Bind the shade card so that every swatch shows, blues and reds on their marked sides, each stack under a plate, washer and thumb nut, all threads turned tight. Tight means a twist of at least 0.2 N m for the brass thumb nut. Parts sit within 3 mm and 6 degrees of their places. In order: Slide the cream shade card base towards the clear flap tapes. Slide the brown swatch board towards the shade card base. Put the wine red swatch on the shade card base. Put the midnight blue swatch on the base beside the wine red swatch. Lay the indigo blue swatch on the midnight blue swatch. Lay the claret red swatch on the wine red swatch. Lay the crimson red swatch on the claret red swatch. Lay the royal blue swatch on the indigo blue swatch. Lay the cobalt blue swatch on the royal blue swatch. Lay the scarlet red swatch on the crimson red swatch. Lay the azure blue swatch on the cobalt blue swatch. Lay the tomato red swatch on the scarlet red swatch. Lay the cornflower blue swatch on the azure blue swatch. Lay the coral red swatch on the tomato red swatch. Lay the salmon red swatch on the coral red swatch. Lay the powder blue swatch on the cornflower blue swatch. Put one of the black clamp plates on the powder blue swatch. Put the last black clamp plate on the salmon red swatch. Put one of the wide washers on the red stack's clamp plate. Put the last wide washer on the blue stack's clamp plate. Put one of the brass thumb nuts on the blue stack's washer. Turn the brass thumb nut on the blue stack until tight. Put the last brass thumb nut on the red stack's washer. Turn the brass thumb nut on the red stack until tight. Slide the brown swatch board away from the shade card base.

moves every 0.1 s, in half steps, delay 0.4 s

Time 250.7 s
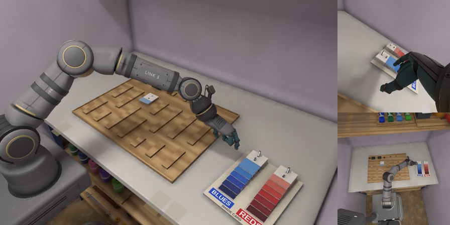C539 R539646390519597517569499428043t512501604i512577605m506537562e437577398

hold
hold
hold
hold
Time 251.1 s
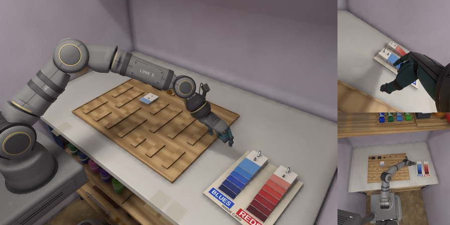C539 R536647392519597517569499428043t512501604i512577605m506537562e433577401

R486500517
R468500536501498499500
R442500564503498497500
R423500587504496496500
R409500604506496494500
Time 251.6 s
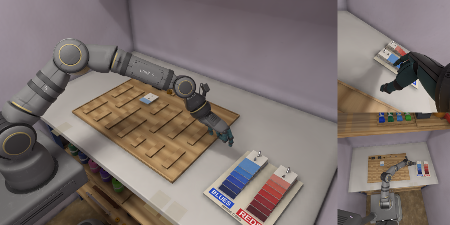C539 R536647392519597517569499428043t512501604i512577605m506537562e433577401

R402502611506496494500
R399502614506496494500
R396502614506496494500
R396500614506496494500
